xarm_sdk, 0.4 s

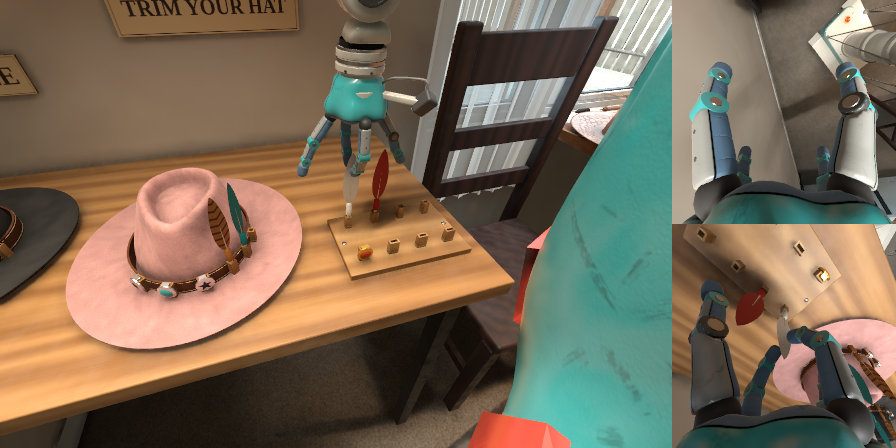R 368 -380 136, 3 2 -100, 55 84 3, 126, tips 0 -80 120, 13 0 123, 0 75 122, -14 0 123. L 362 415 415, 0 0 -100, 0 -100 0, 126, tips 0 73 123, 73 0 123, 0 -73 123, -73 0 123. Base. Head -50 40. Camera 131 -64 351, 49 -58 -65, -76 -65 0
right.set_servo_cartesian([368.3, -379.6, 135.7, 178.2, 1.1, 146.9])
right.set_gripper_position(850)
right.move_thumb(0.0, -79.8, 120.3)
right.move_index(13.5, 0.0, 123.0)
right.move_middle(0.0, 75.2, 122.3)
right.move_ring(-13.5, 0.0, 123.2)
left.set_servo_cartesian([362.4, 415.1, 415.3, 180.0, 0.1, 0.0])
left.set_gripper_position(850)
left.move_thumb(0.0, 72.7, 123.1)
left.move_index(72.8, 0.0, 123.1)
left.move_middle(0.0, -72.8, 123.1)
left.move_ring(-72.8, 0.0, 123.1)
base.move(0.0, 0.0, 0.0)
head.move(-49.5, 40.3)

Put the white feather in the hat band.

right.set_servo_cartesian([368.4, -379.3, 132.6, 178.1, 1.1, 146.9])
right.move_thumb(0.0, -79.2, 120.6)
right.move_index(7.5, 0.0, 123.0)
right.move_middle(0.0, 74.6, 122.5)
right.move_ring(-7.5, 0.0, 123.2)
left.set_servo_cartesian([362.3, 415.0, 415.3, 180.0, 0.0, 0.0])
head.move(-49.4, 40.3)
